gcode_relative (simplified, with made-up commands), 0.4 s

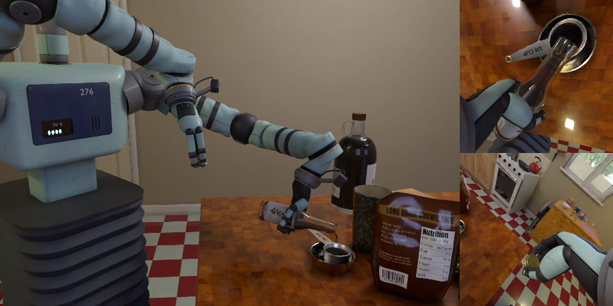R 396 103 249, 4 17 -98, 76 -64 -7, 21, tips 14 21 105, 18 55 105, 3 54 105. L 498 261 71, -11 -86 -49, 28 -50 82, 3, tips 11 -29 101, 19 -46 101, 4 -43 100. Camera 878 -349 429, -64 73 -25, 75 66 0

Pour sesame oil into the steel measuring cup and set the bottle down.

T1 G91 G1 X0.0 Y0.0 Z0.0 A0.0 B0.0 C0.0 S6.4
T1 M100 (thumb) -1.4 0.2 -0.7
T2 G91 G1 X0.4 Y-0.1 Z-14.2 A2.1 B-7.4 C-0.2 S0.0
